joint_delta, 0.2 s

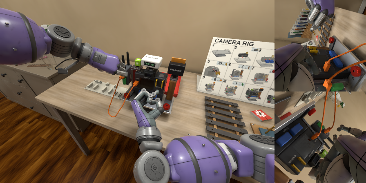R joints 82 28 -91 131 -51 -99 -21, 488 -66 182, 76 -59 28, 63 78 -5, 0, tips 21 44 80, 17 48 124, 6 44 74, -10 40 66. L joints 147 41 -127 89 -13 37 53, 606 76 183, 59 -32 -74, 43 90 -5, 16, tips 18 -26 107, 17 -68 108, 6 -44 74, -10 -40 66. Torso joints 370. Base. Head 0 40. Camera 189 0 439, 77 0 -64, 0 -100 0

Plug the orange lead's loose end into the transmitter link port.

R436577552558462498474500t500500500i500500500m500500500r500500500 L537580512570404488602500t500500500i500499500m500500500r500500500 B500500500
